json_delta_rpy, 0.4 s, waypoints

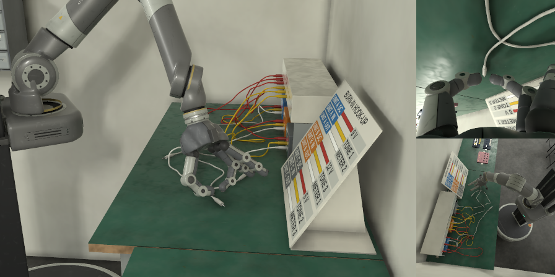R 384 -464 28, 10 -40 -91, 99 9 7, 15, tips 0 -20 158, 30 125 156, 0 18 161, -30 125 156. Base. Camera -120 -1391 560, 43 83 -35, 89 -46 0

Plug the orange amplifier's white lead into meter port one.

{"arm": {"position": {"x": -0.8, "y": -0.2, "z": -21.7}, "rotation": {"roll": 0.0, "pitch": -0.1, "yaw": 0.0}, "thumb": {"thumb_x": 0.0, "thumb_y": -0.4, "thumb_z": 0.1}, "index": {"index_x": 0.0, "index_y": -0.1, "index_z": 0.1}, "middle": {"middle_x": 0.0, "middle_y": 0.1, "middle_z": -0.1}, "ring": {"ring_x": 0.0, "ring_y": -0.1, "ring_z": 0.1}}, "base": {"forward": 0.2, "left": 0.0, "turn_left": 0.0}}
